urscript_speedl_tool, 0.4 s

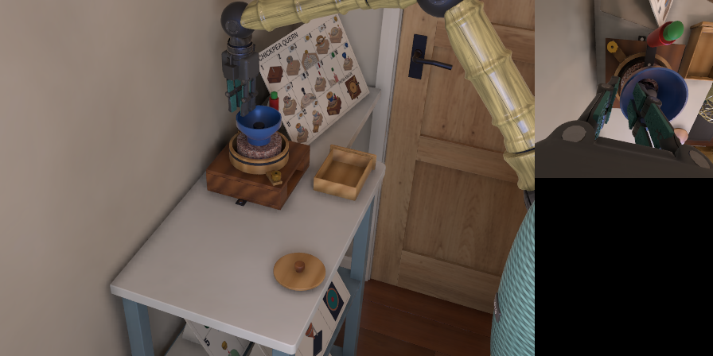R -65 944 1568, 1 100 0, 81 -1 -58, 25. Camera 1158, 0 60 80, 100 0 0

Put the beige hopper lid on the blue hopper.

speedl(in_tool([-0.105, 0.151, -0.062, 0.00, 0.00, 0.00]), a=5)
rq_move(159)
